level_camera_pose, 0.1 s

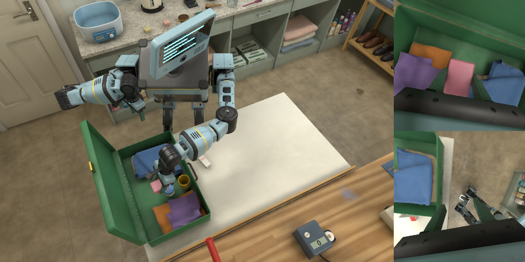R -323 1037 850, 0 100 -1, -71 0 71, 64. L -198 1101 498, -33 93 -17, -49 -1 87, 53. Base. Camera 1240, -2 81 58, 100 3 0
R419759462500600499429500571064 L451775374467593483451499587053 B500500500

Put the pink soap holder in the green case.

L445781373467593484457500590048
